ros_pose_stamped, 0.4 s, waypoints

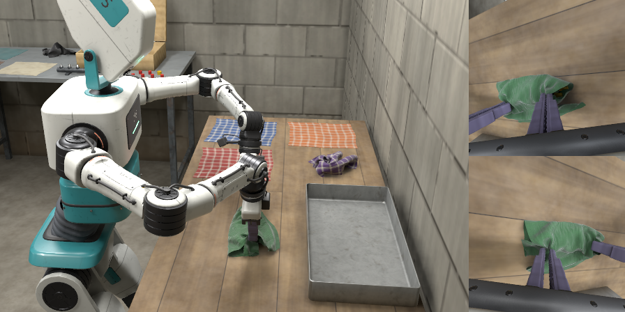R 474 -118 46, 3 34 -94, 9 94 34, 10. L 459 16 52, -3 -34 -94, 9 94 -34, 2. Base. Camera 432 -1441 876, -1 91 -41, 100 1 0
right_pose: {position: {x: 0.4735, y: -0.1183, z: 0.0462}, orientation: {x: 0.045, y: 0.984, z: 0.172, w: 0.009}}
right_gripper: {position: 0.0095}
left_pose: {position: {x: 0.4589, y: 0.0164, z: 0.0520}, orientation: {x: -0.046, y: -0.984, z: 0.173, w: 0.009}}
left_gripper: {position: 0.0020}
base: {forward: 0.0000, left: 0.0000, turn_left: 0.000}

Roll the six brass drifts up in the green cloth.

right_pose: {position: {x: 0.4735, y: -0.1183, z: 0.0462}, orientation: {x: 0.045, y: 0.984, z: 0.171, w: 0.009}}
right_gripper: {position: 0.0225}
left_pose: {position: {x: 0.4589, y: 0.0164, z: 0.0521}, orientation: {x: -0.045, y: -0.984, z: 0.174, w: 0.009}}
left_gripper: {position: 0.0160}
base: {forward: -0.0001, left: 0.0000, turn_left: 0.000}
